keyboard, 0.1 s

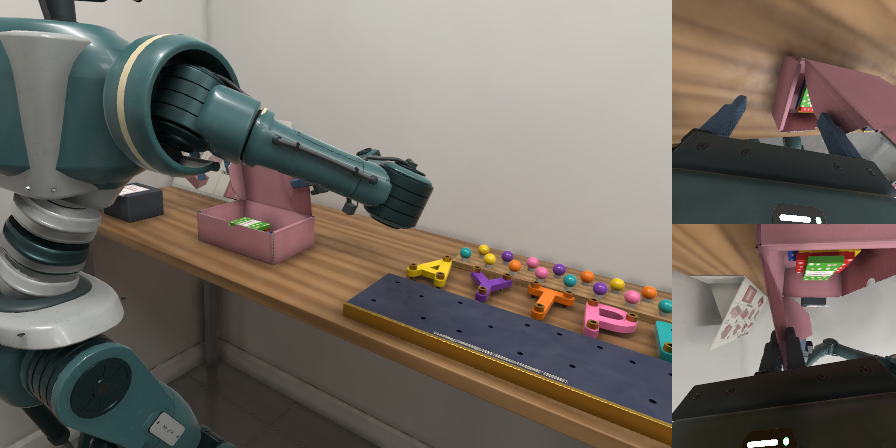R -75 246 1052, -76 34 55, -50 23 -83, 8. L -298 255 1141, 29 94 -19, 80 -34 -50, 100. Base. Camera 408, 2 31 95, 100 -7 0

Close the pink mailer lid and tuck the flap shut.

R> a3 f2 s5 i4 l2 x4 L> a3 f6 s5
